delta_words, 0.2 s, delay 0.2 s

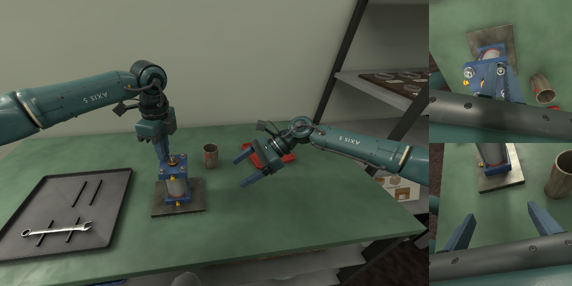R 78 408 392, -76 64 -11, -13 1 99, 85. L -143 336 392, -1 100 -1, 27 2 96, 13. Base. Camera 502, 0 61 79, 100 0 0

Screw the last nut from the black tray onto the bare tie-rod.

R right 0 L away 1 cw 56 tipright 1 close 3 B500500500
